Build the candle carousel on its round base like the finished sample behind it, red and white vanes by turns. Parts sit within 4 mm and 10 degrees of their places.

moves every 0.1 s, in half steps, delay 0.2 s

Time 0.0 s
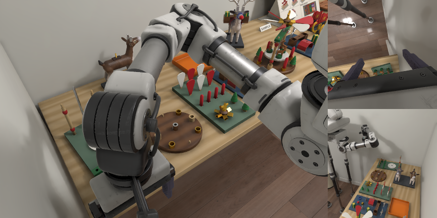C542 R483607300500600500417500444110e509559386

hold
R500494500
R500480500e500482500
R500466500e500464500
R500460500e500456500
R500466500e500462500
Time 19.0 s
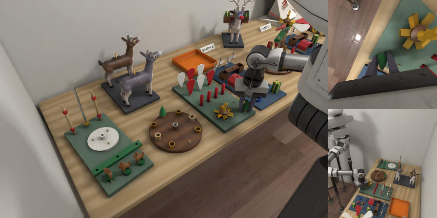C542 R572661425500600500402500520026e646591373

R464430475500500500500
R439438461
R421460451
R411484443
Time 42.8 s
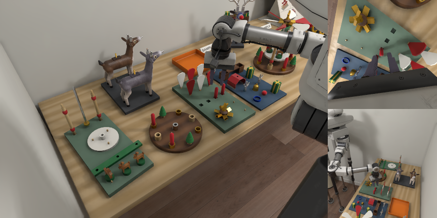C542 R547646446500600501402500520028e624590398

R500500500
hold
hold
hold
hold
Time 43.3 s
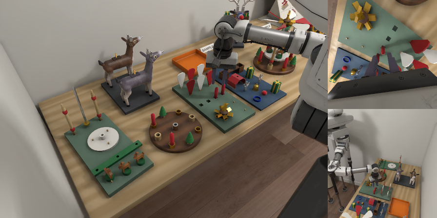C542 R547646446500600501402500521028e624590398

R497512501
R496526501498498499500
R496540501
R499548502
R500542500e497524497
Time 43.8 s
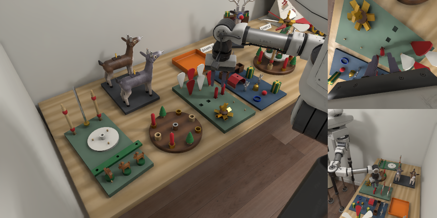C542 R547651447500600500402500520028e623592398

R500528500e499522496
R500514500
hold
hold
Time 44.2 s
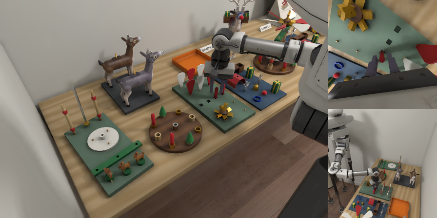C542 R547658447500600500402500520028e623596398

R500500500500500500472
hold
hold
hold
hold
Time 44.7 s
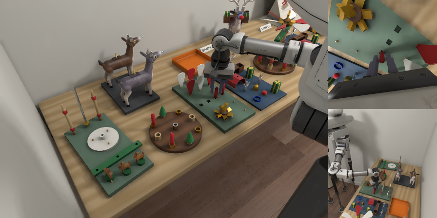C542 R547658447500600500402500520013e623596398

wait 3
R500486500
R499472497
R494458487
R486450472
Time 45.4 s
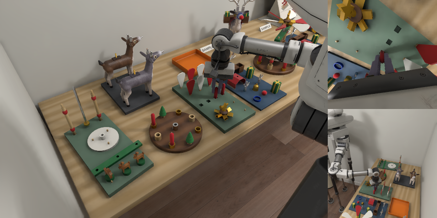C542 R547656447500600500402500520012e623594398

R472458444
R457472419
R451484404
R449494399e487514506
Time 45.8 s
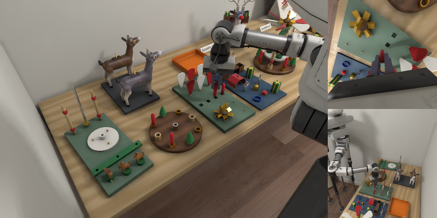C542 R542647438500600500402500520012e624591398

R449504399e482522509
R448508401e474520515
R453510407
R458510417
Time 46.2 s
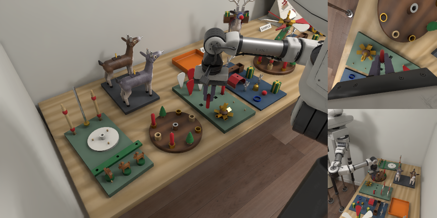C542 R531646416500600501402500520012e620594400

R469508439
R480506464
R491502482
R497500495
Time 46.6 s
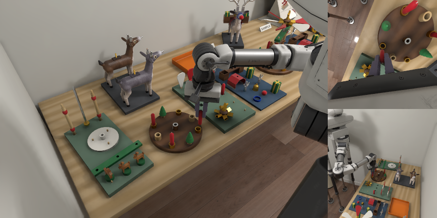C542 R524648400500600500402500520012e614596404

hold
hold
hold
hold
hold
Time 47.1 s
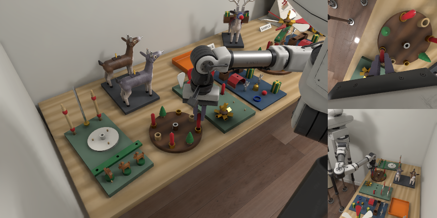C542 R523648399500600500402500520012e613596404

R500504500
R499508502
R499510502502500501500
R499510502
R500510500
R502512501
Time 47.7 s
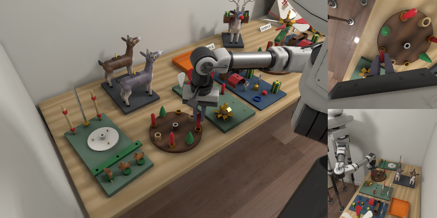C542 R523649399500600501402500520012e613597404

R502514501
R500514500
R500514500
R500512500e499512496
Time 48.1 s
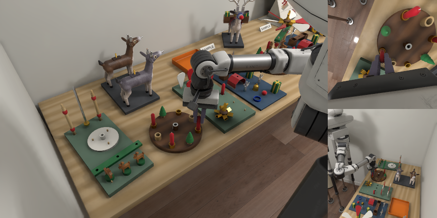C542 R523652399500600501402500520012e614598403

R500508500
hold
hold
R500502500500500500516
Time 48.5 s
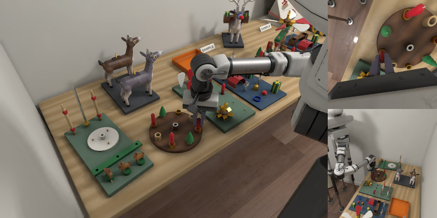C542 R523654399500600501402500520012e614600403

hold
hold
hold
hold
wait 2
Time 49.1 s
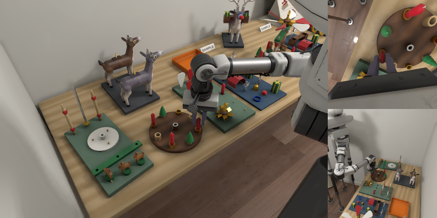C542 R523654399500600501402500520028e614600402

hold
R500488500
R500474500
R500456500
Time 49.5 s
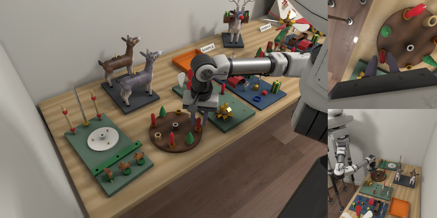C542 R523654399500600501402500520028e614599403

R501442504
R512444521
R525458540e524482491
R541476562
